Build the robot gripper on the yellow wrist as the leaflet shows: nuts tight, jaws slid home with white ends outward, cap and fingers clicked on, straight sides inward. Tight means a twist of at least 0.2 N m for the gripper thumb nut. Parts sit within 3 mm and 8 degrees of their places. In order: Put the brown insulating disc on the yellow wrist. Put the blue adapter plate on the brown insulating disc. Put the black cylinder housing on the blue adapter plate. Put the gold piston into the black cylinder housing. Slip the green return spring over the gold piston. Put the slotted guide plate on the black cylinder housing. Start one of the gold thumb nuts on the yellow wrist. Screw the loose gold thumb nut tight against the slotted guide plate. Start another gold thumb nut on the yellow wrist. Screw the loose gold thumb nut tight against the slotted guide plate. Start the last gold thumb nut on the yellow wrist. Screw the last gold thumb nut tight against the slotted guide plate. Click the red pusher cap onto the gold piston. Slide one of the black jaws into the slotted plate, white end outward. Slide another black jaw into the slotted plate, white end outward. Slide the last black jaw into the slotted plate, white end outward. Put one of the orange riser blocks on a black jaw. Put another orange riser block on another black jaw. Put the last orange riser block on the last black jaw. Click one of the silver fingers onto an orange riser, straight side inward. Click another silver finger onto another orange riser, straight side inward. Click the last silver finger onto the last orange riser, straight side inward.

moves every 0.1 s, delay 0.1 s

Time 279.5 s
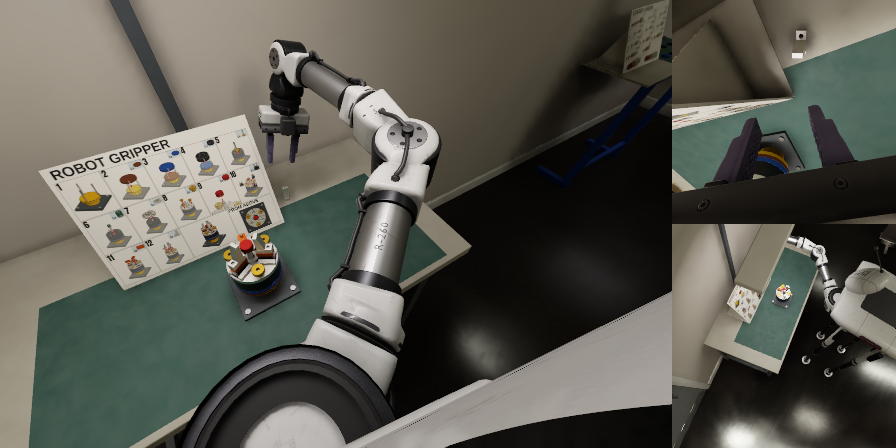C551 R460616398479595478593526527047e517565333 E479551

R500553523496512499500e472530509
R501554510499506499500e489528504
R500544504e497522501
R500526501
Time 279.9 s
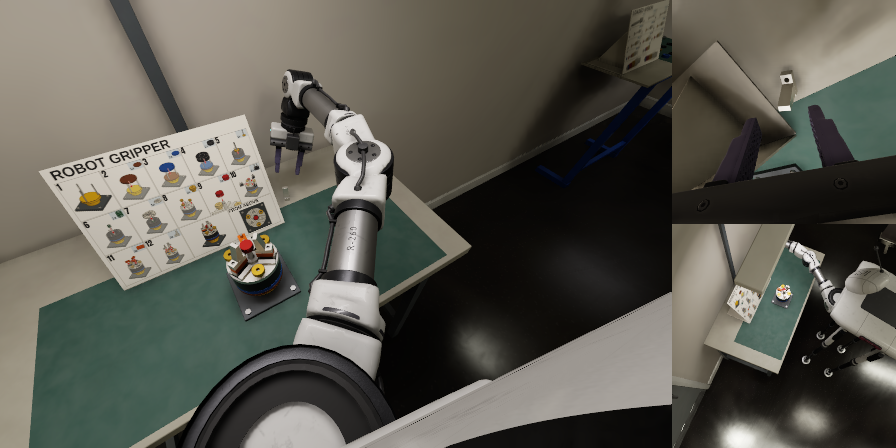C551 R460635405478595476595526514047e509576336 E479551

hold
R500502500
hold
hold
R497513497
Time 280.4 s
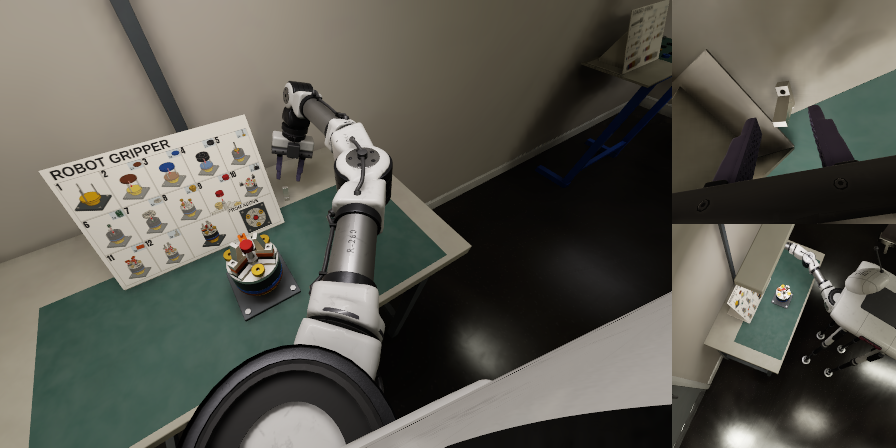C551 R459638405478595477596526514047e509577336 E479551

R493526495
R492533493
R493528494500501500500
R496519495
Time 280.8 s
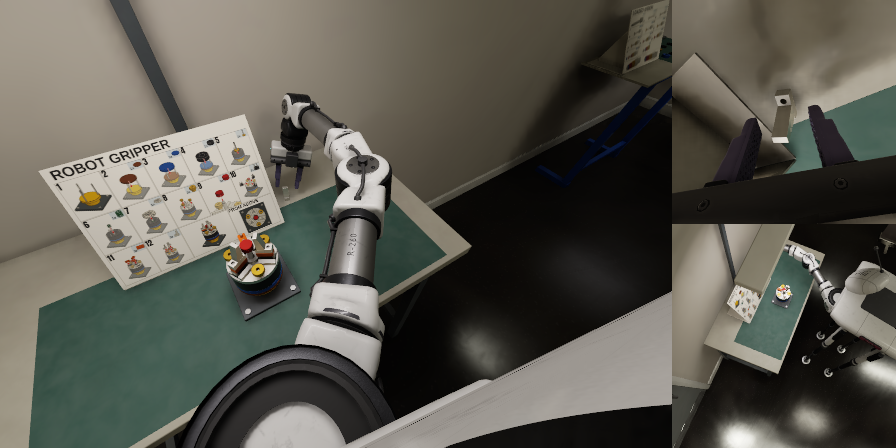C551 R457648403478595477596526514047e510583335 E479551

R497509497
R499503499
hold
hold
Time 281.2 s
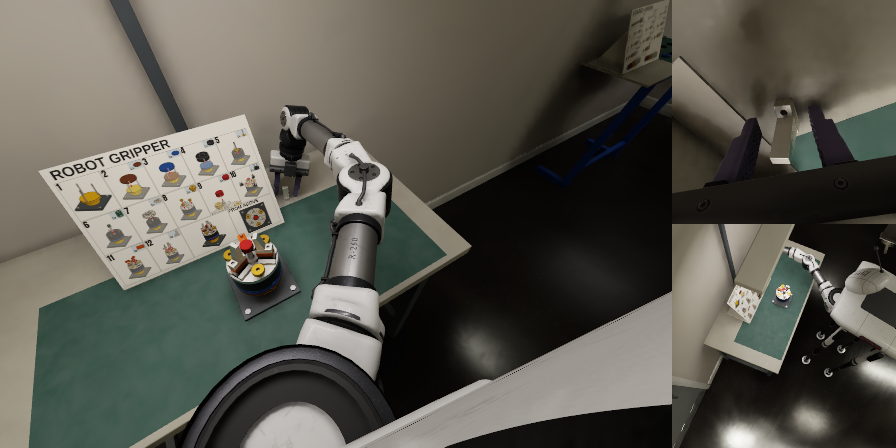C551 R456652402478595477596526514047e510585335 E479551

R500500500500500500460
R500500500500500500460
R500500500500500500460
R500500500500500500460
hold
